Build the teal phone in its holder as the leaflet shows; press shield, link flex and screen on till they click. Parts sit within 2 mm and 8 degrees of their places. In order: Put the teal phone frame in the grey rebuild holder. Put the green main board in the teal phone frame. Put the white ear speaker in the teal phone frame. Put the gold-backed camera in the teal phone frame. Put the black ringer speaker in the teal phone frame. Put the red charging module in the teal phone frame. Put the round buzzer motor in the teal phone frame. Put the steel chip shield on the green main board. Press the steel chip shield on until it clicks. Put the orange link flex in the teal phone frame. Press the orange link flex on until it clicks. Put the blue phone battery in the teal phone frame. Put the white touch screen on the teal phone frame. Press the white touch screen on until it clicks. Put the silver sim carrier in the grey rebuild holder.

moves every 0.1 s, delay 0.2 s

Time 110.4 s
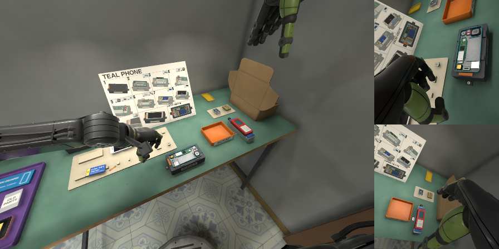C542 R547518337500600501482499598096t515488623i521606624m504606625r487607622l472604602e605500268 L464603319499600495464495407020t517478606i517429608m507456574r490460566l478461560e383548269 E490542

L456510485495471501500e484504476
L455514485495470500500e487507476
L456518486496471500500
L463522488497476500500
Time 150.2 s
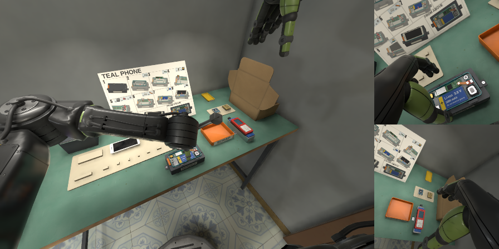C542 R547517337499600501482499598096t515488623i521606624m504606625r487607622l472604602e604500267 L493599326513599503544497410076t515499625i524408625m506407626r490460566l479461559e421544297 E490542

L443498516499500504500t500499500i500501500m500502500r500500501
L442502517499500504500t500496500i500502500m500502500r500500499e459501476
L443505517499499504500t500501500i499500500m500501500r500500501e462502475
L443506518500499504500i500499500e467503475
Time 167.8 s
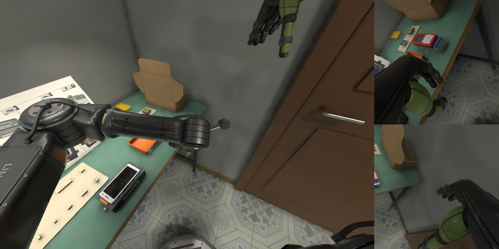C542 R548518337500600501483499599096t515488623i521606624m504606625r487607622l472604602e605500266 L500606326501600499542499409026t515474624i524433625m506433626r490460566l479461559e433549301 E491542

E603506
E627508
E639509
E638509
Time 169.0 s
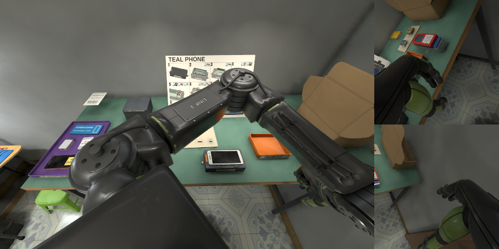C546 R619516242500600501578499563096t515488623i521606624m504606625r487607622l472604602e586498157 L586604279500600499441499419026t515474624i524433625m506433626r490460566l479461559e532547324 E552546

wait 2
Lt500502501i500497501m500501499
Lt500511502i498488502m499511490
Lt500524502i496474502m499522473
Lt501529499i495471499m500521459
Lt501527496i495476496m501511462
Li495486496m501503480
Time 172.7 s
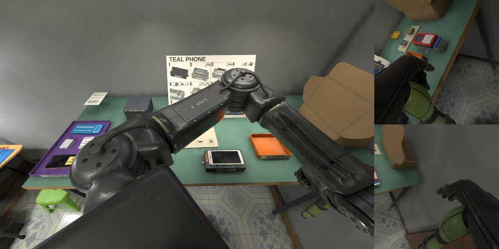C546 R619516241500600501578499563096t515488623i521606624m504606625r487607622l472604602e586498157 L586604279500600499441499420072t515512623i515394624m506456574r490460566l479461559e532547325 E552546

L488491512500522500500t500485492i500513497
L485492514500526500500t500486483i500511491
L483493515500530500500t500489486i500513484e461495530
L483495516500532500500t501489491i501511486
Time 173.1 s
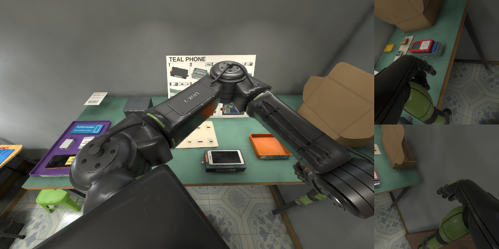C546 R619516242500600501578499563096t515488623i521606624m504606625r487607622l472604602e586498157 L582600283499600499421499439043t516492618i515411624m506456574r490460566l479461559e521545336 E552546

L483496516500531500500t501490497i501510491
L483497516500531500500t501490499i501510497
L483497516501532500500i501506499
L484498516501532500500i501505500
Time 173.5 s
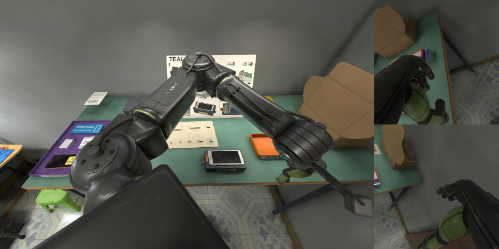C546 R619516241500600501578499563096t515488623i521606624m504606625r487607622l472604602e586498157 L575598289499600499402499482022t517478607i516426608m506456574r490460566l479461559e501545348 E552546

L484499515500532500500t500504500i500501500
L484499515500532500500t500504499i501504499m500500498r500500499l500499499
L483499516500532500500t500499500i500503500m501500500r500500501l500500501
L483500516500532500500l500500501
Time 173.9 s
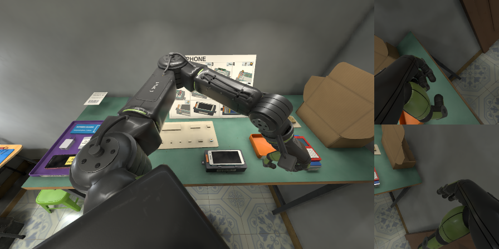C546 R620516241500600501578499563096t515488623i521606624m504606625r487607622l472604602e586498157 L568598296499600500405500531016t517475606i517431608m506456574r490460566l479461559e485548353 E552546

L484500515501532500500m500500501
L484501515501532500500t500499499i500503499r500500499l500500499e493507501
L483501515500532501500t500499500i500500499r499500500l500500499
L483502515500532501500t500499499i500502499r500500499
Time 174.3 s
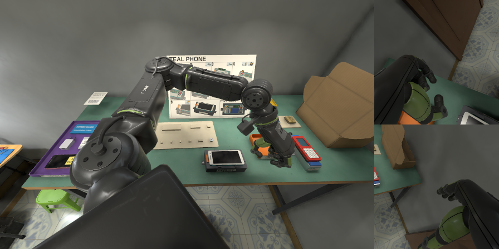C546 R620516241500600501578499563096t515488623i521606624m504606625r487607622l472604602e586498157 L562598303500600500430500571013t517473606i517434608m506456574r490460566l479461560e478552354 E552546

L483502515501532500500t501500501i500499501r500499500l500500501
L484501515501532500500i500499501
L484502515500532500500t500500501r500500501
L484503515500532500500e511500499
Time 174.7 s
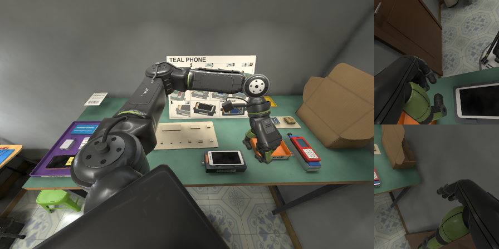C546 R620517241500600501578499563096t515488623i521606624m504606625r487607622l472604602e586499157 L554600310500600500471500596011t517472606i518435608m506456574r490460566l479461559e479556353 E552546

L484504515501532501500
L484503515501532501500
L484504515500532500500
L484506515501532500500
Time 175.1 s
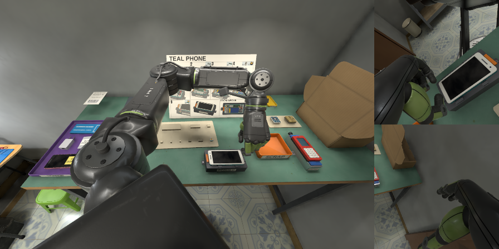C546 R619516241500600501578499563096t515488623i521606624m504606625r487607622l472604602e586498157 L547600317500600500519500598012t517472607i518434608m506456574r490460566l478461560e484556353 E552546

L484506515501532500500e510498498
L485506515501531501500e507488499
Re501500500 L485506515501531500500e505480499
L484508515500532500500e502479499
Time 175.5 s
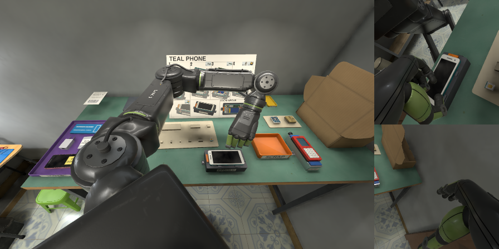C546 R619516241500600501578499563096t515488623i521606624m504606625r487607622l472604602e586498157 L540604324500600500563500577012t517472607i518434608m506456574r490460566l478461560e487555352 E552546

L484509515500532500500e503477498
L484510515501531500500e500477498
L485512515501530500500e499481498
L486514513500527501500e499490499
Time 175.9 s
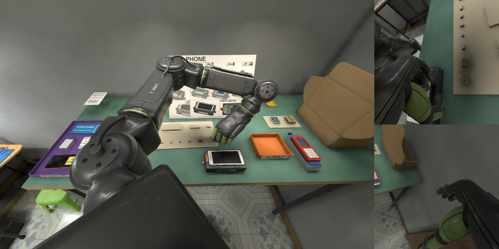C546 R619516241500600501578499563096t515488623i521606624m504606625r487607622l472604602e586499157 L534608331501600500592500539012t517472607i518434608m506456574r490460566l478461560e487545352 E552546

L489515510500522501500e499499500
L493514506500514500500
L495512503500508500500
L498507501
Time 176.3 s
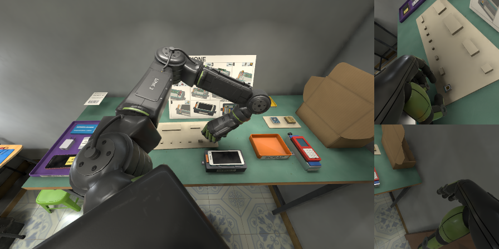C546 R619516241500600501578499563096t515488623i521606624m504606625r487607622l472604602e586499157 L528614336500600500600500502012t517472607i518434608m506456574r490460566l478461560e486544352 E552546

hold
hold
hold
hold
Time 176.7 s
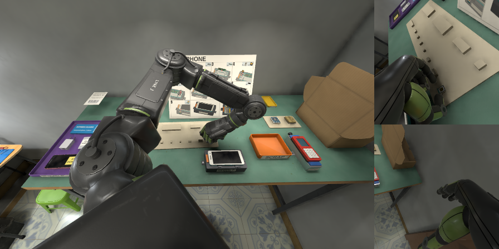C546 R619516241500600501578499563096t515488623i521606624m504606625r487607622l472604602e586499157 L528617337500600500600500498012t517472607i518434608m506456574r490460566l478461560e487545352 E552546

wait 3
L498504498500501500500
L497508498501502500500
L497508499
L498505499
L499503499
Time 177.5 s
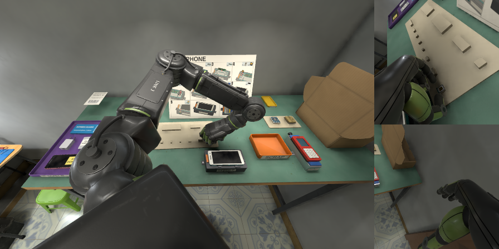C546 R619516241500600501578499563096t515488623i521606624m504606625r487607622l472604602e586499157 L527620336500600500600500496012t517472607i518434608m506456574r490460566l478461560e487546352 E552546

L499502500
hold
hold
hold
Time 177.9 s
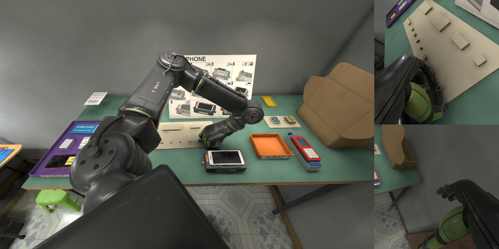C546 R619516241500600501578499563096t515488623i521606624m504606625r487607622l472604602e586499157 L527621336500600501600500496012t517472607i518434608m506456574r490460566l478461560e487547352 E552546

Lt500495500i500505500
hold
Li500505500
Li501505500
Li501505500
